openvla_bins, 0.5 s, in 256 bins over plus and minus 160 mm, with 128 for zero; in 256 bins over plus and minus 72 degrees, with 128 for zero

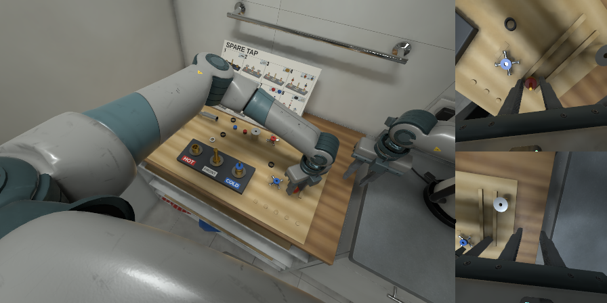R 423 90 688, 0 55 84, 86 42 -28, 42. L 247 137 755, 0 55 83, 93 -31 20, 40. Base. Head 24 56. Camera 740, 0 -55 -83

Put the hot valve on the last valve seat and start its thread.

128 128 128 128 128 128 85 125 118 115 128 128 128 27 128 128 128 128 128
